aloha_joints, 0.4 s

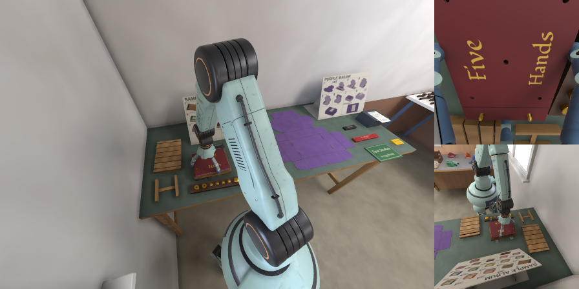R joints 15 32 120 3 22 -139, 393 -115 47, 0 -1 -100, -52 86 -1, 142, tips 0 -89 142, 77 43 143, -76 42 143. Torso joints 302. Base. Head -43 50. Camera 27 157 731, 47 -45 -76, -69 -73 0
[0.267, 0.555, 2.098, 0.045, 0.386, -2.421, 1.00, 0.000, -0.089, 0.142, 0.077, 0.043, 0.143, -0.076, 0.042, 0.143, 0.302, 0.000, 0.000, 0.000, -0.757, 0.865]

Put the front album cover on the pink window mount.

[0.267, 0.557, 2.098, 0.044, 0.382, -2.420, 1.00, 0.000, -0.091, 0.141, 0.078, 0.044, 0.141, -0.077, 0.043, 0.142, 0.302, 0.000, 0.000, 0.000, -0.755, 0.865]
